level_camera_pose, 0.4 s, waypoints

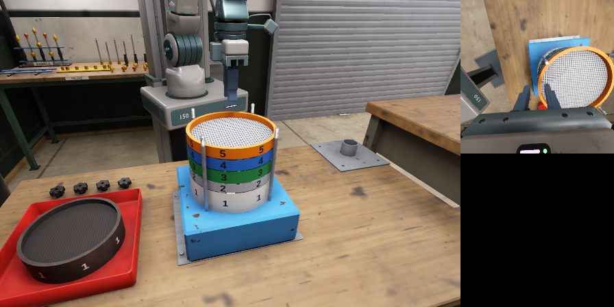R 1 171 585, -1 100 -1, 24 -1 -97, 30. Base. Camera 461, 0 50 87, 100 -1 0
R500543396499600499524499403030 B500500500

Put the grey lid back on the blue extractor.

R537546414499600499525500403030
